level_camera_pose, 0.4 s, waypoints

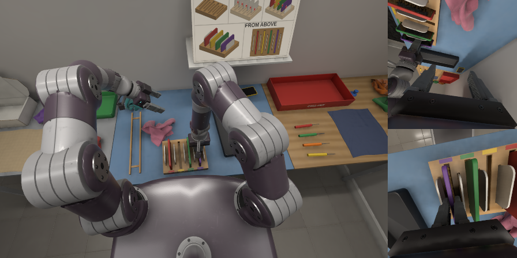R 24 793 343, 0 100 0, -99 0 -12, 14. L -153 602 479, 61 77 18, -27 -1 96, 77. Base. Head -3 60. Camera 1665, 0 87 50, 100 0 0
R506698336500600500401500488014 L462650370561577518473499596077 B500500500 E500500

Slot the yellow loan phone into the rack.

R510681336 E500499
